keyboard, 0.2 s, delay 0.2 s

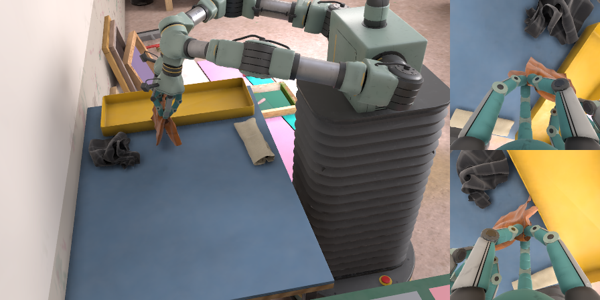R -250 805 1318, -25 97 -4, 74 22 63, 4, tips 0 -12 146, 4 3 147, -11 6 144. L -234 805 1215, -25 97 -4, -91 -22 35, 3, tips 0 13 146, 4 -2 147, -11 -5 146. Base. Camera 961, -3 62 78, 100 5 0

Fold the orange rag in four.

L> z6
